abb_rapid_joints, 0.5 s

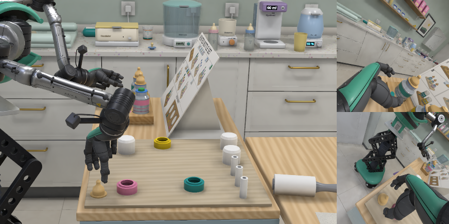R joints 87 129 -100 83 125 -99 -128, 69 -614 73, 0 0 -100, 17 99 0, 62, tips 15 8 124, 24 85 126, 6 85 125, -10 40 66, -22 39 60. L joints 109 4 -137 113 -155 92 38, 504 -5 89, 80 -48 -36, -51 -86 -1, 66, tips 15 -6 124, 24 -87 126, 6 -87 125, -10 -40 66, -22 -39 60. Torso joints 313. Base. Camera -542 -1703 642, 57 76 -32, 80 -59 2
T_ROB_R: MoveAbsJ [87.2,128.7,-100.1,83.2,125.1,-98.6,-128.4], vmax, fine, tool0;
T_ROB_R: g_MoveTo 61.8;
T_ROB_R: Set_thumb [15.2,8.4,124.3];
T_ROB_R: Set_index [24.2,85.3,125.5];
T_ROB_R: Set_middle [6.2,85.2,125.0];
T_ROB_R: Set_ring [-9.7,39.9,65.9];
T_ROB_R: Set_little [-21.6,39.3,59.7];
T_ROB_L: MoveAbsJ [108.6,3.7,-137.2,113.4,-155.4,92.1,38.4], vmax, fine, tool0;
T_ROB_L: g_MoveTo 65.9;
T_ROB_L: Set_thumb [15.1,-6.3,124.4];
T_ROB_L: Set_index [23.6,-86.9,125.6];
T_ROB_L: Set_middle [5.8,-87.5,125.1];
T_ROB_L: Set_ring [-10.0,-40.2,66.3];
T_ROB_L: Set_little [-21.7,-39.3,59.7];
Set_torso [313.0];
Set_base [0.0,0.0,0.0];

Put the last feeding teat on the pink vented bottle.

T_ROB_R: MoveAbsJ [88.2,128.2,-103.6,83.1,124.7,-96.0,-129.6], vmax, fine, tool0;
T_ROB_R: g_MoveTo 44.7;
T_ROB_R: Set_thumb [15.2,19.4,124.3];
T_ROB_R: Set_index [23.2,75.3,125.5];
T_ROB_R: Set_middle [6.2,75.1,125.0];
T_ROB_R: Set_ring [-9.8,39.9,66.0];
T_ROB_R: Set_little [-21.4,39.3,59.8];
T_ROB_L: g_MoveTo 66.4;
T_ROB_L: Set_thumb [15.2,-6.0,124.4];
T_ROB_L: Set_index [23.6,-87.1,125.6];
T_ROB_L: Set_middle [5.8,-87.7,125.1];
T_ROB_L: Set_ring [-10.1,-40.2,65.8];
T_ROB_L: Set_little [-21.4,-39.3,59.3];
Set_base [-0.1,-0.1,0.0];
